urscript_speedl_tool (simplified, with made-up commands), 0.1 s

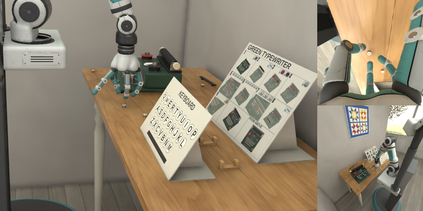R -89 528 1644, 1 100 1, 75 0 -67, 45, tips 0 -30 147, 113 -37 129, 18 24 147, -18 25 147, -113 -37 129. Base. Camera 580, 2 33 94, 100 -7 0

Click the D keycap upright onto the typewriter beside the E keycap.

speedl(in_tool([-0.036, 0.043, 0.081, 0.00, 0.00, 0.00]), a=5)
rq_move(183)
set_thumb([0.000, 0.000, 0.000])
set_index([0.000, 0.000, 0.000])
set_middle([0.000, 0.000, 0.000])
set_ring([0.000, 0.000, 0.000])
set_little([0.000, 0.000, 0.000])
set_base([0.000, 0.000, 0.00])
